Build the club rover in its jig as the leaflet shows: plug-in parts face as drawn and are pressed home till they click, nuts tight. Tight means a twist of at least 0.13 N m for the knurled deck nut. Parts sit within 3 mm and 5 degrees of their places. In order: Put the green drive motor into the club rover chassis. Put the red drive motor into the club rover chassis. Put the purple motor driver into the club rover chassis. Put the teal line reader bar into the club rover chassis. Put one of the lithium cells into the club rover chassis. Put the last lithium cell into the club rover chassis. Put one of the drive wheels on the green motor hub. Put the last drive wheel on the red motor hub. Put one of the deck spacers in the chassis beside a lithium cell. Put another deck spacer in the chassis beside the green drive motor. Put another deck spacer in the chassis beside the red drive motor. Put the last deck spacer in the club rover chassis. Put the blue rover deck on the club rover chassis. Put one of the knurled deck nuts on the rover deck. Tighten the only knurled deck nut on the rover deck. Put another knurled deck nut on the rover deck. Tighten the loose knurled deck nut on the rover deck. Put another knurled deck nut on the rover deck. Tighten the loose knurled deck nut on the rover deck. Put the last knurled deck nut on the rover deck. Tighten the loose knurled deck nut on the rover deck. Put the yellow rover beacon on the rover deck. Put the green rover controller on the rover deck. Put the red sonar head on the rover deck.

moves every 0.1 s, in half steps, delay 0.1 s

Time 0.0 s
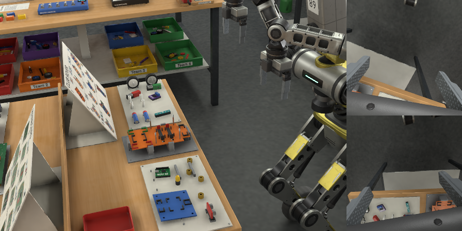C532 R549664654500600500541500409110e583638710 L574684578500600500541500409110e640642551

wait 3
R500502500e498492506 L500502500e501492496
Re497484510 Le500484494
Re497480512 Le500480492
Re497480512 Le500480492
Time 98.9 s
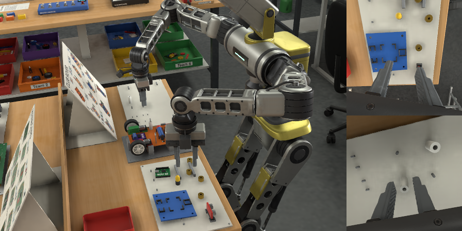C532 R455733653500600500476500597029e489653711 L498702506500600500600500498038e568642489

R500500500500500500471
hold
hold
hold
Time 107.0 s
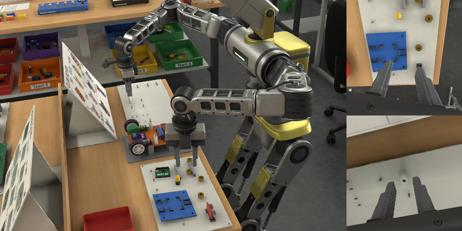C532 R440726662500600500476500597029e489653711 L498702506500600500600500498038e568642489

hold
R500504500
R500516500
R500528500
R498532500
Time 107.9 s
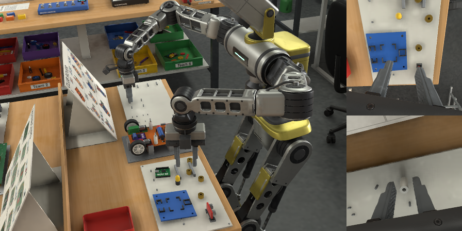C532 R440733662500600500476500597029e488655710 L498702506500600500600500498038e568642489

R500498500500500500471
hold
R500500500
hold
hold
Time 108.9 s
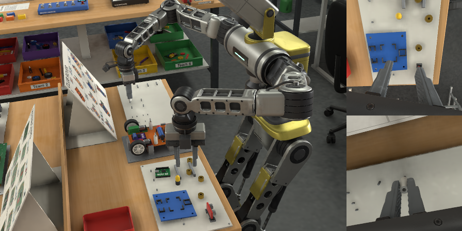C532 R440730661500600500476500597012e488654711 L498702506500600500600500498038e568642489

R548458425
R552466416500502500500
R556472410500504498500
R558476409e475472449
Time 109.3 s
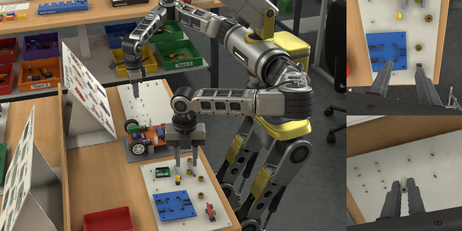C532 R449721647499600500477500597012e486649707 L498702506500600500600500498038e568642489

R558480409498504500500
R558482409
R558484409500504500500
R558484409
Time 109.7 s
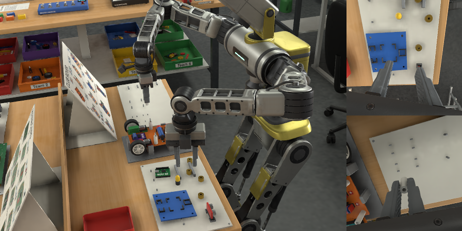C532 R463716625500600500480500598012e481644695 L498702506500600500600500498038e568642489

R558486411500502500500e483474422
R557486413498502500500
R555486414498504500500
R553488414
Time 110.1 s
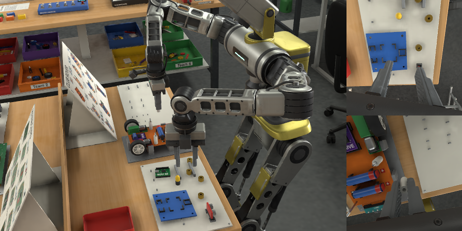C532 R475713606499600500482500598012e477639678 L498702506500600500600500498038e568642489

R552490416500504500500
R551490419
R549494421498502500500
R546496426498502500500
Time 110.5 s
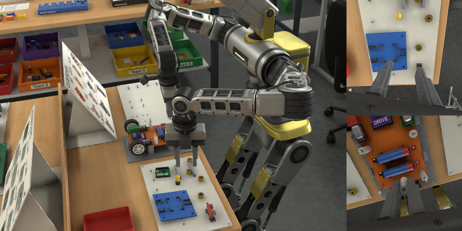C532 R486710588499600501484499599012e476637659 L498702506500600500600500498038e568642489

R536504443
R525508463500502500500
R512506482
hold
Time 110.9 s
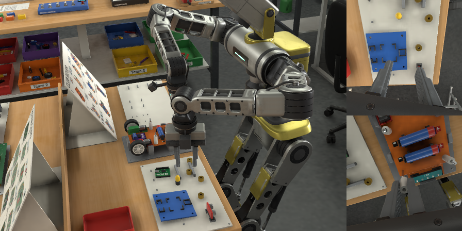C532 R493711577500600500486500599012e478637646 L498702506500600500600500498038e568642489

hold
hold
hold
R500504500
R500508500
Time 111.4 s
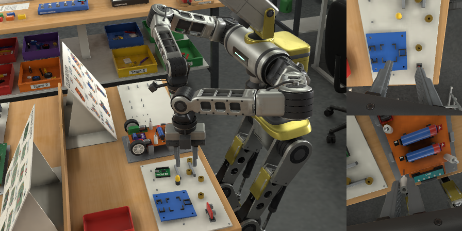C532 R493711577500600500486500599012e479638645 L498702506500600500600500498038e568642489

R500510500
R500510500
R500510500
R500510500
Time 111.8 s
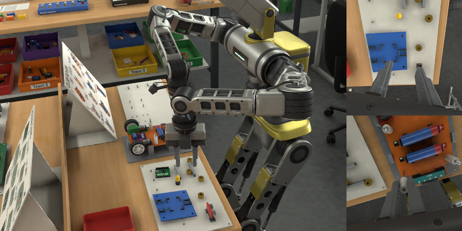C532 R493713577500600500486500599012e478638645 L498702506500600500600500498038e568642489

R500506500
hold
hold
R500512500
R500526500
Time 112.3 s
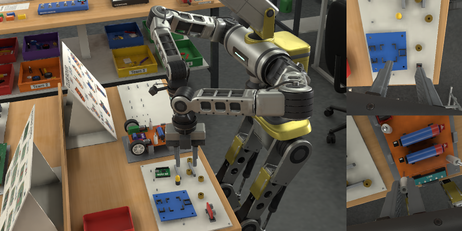C532 R493714577500600500486500599012e478639645 L498702506500600500600500498038e568642489

R500536500e497514495
R500538500e500510492
R500532500e500510492
R500522500
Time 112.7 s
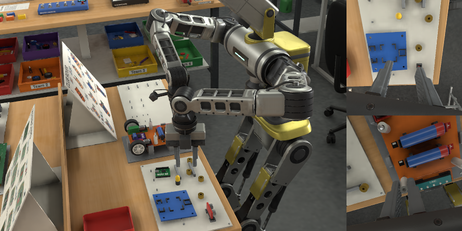C532 R493721577500600500486500599012e478642643 L498702506500600500600500498038e568642489

R500512500
R500508500
hold
hold
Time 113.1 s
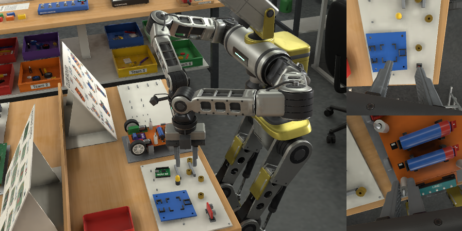C532 R493724577500600500486500599012e478643643 L498702506500600500600500498038e568642489

R500502500500500500511 L498500500500488500500
R500498500 L498498500500472500500
R500484500 L500500498500452502500
R500466502 L501502496500434502500
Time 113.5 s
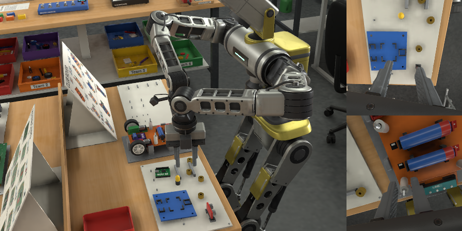C532 R493724577500600500486500599023e478643642 L498702506500600500600500504038e568642489

R495448511 L501506496500424502500
R490436526 L499508496500420502500e504494501
R479442557 L499508496501420502500
R469458583 L499506498501420502500e505508497
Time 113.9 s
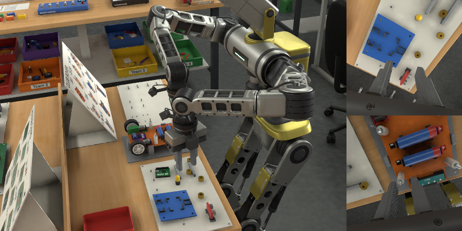C532 R492714580499600500486500599023e478638647 L498703505499600499582502557038e568642489

R461470598 L501508496501420502500
R460476602 L501508496501420502500
R460482602 L501508496502420502500
R460484602 L499508496501420502500
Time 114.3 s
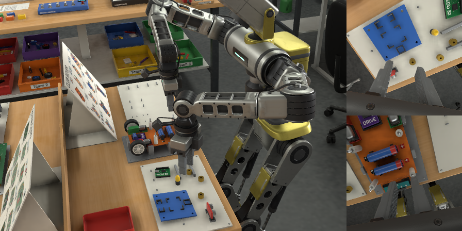C532 R485707599500600500486500599023e477635669 L498705504497600499537502593038e569644488

R460486602 L499508496501420502500
R460486602e530510601 L499508496501422504500
R462488602e537512597 L500510498501422504500
R463488600e540520591 L500512498503422503500e503512497
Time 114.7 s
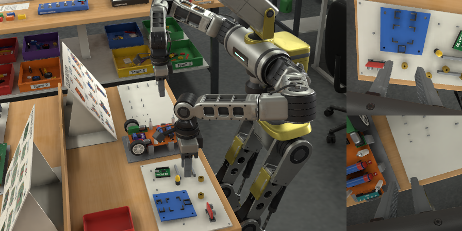C532 R476704621500600500486500599023e482637692 L497707503496600498480501598038e570644488

R461492598e542526584 L499514496503424503500
R461492596e545526574 L499514496503426503500
R464492594 L501516496503426503500
R465492590 L501520496503426505500
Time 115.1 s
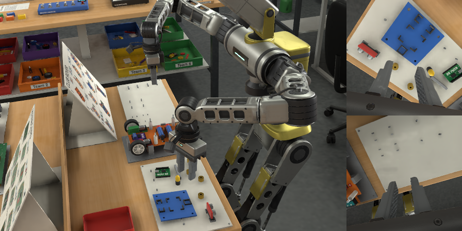C532 R468702642500600500486500599023e491642711 L497709502494600498431498572038e570646487

R466498587 L499524496503428505500
R467500583 L499526498505432503500
R475506564 L500532498505432503500
R482510541 L499540496503434503500e499522496
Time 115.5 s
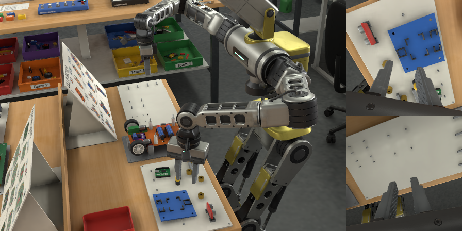C532 R461701661500600500486500599023e500649722 L497714502493600497404494527038e571647487

R491508521 L501554496503440503500e495524497
L499566496503448503500
L500560498501466502500
L500546500501484502500
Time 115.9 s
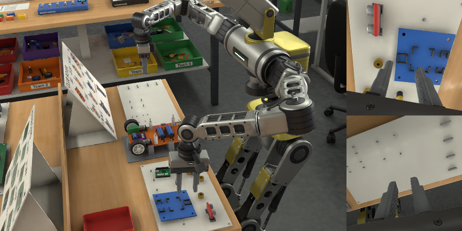C532 R459702667500600500486500599023e503651724 L497723501492600497401492487038e569652486

L500524500
L500508500
L500500500500500500500
hold
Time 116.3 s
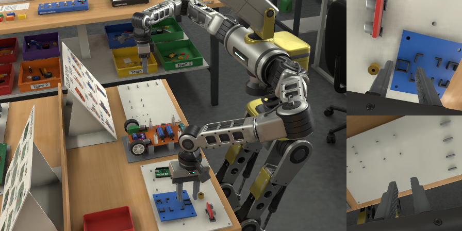C532 R459702667500600500486500599023e503651724 L497731501491600497403491476038e569654486

L500500500
L500508502
L499516504
L500520502
L500518500
